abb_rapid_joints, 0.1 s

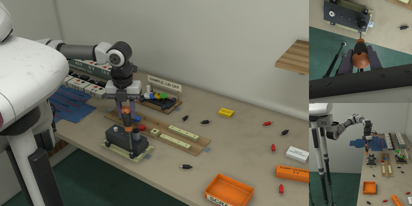R joints -55 102 76 133 71 92 79, 566 -78 209, -1 0 -100, 37 -93 0, 31. Torso joints 643. Camera -229 -677 892, 72 44 -55, 49 -87 -6
MoveAbsJ [-55.5,102.3,75.6,132.6,70.8,91.9,79.2], vmax, fine, tool0;
g_MoveTo 31.1;
Set_torso [643.4];

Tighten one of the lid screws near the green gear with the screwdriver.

MoveAbsJ [-55.9,105.1,77.2,132.6,70.0,88.6,52.1], vmax, fine, tool0;
g_MoveTo 22.4;
